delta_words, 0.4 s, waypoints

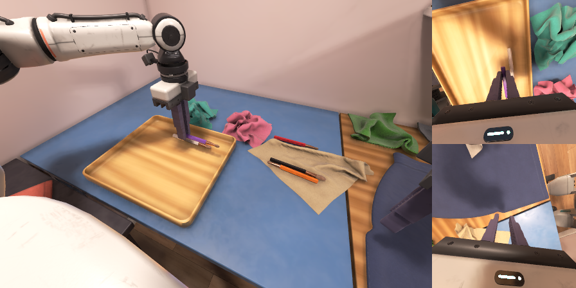R 321 307 148, 0 100 0, -84 0 -54, 30. L -96 333 419, 1 100 0, 45 0 89, 12. Base. Head 32 42. Camera 397, 0 67 74, 100 0 0

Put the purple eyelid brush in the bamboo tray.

R right 0 tipaway 0 L left 38 down 29 away 13 ccw 1 tipleft 1 close 4 B500500500 E501500
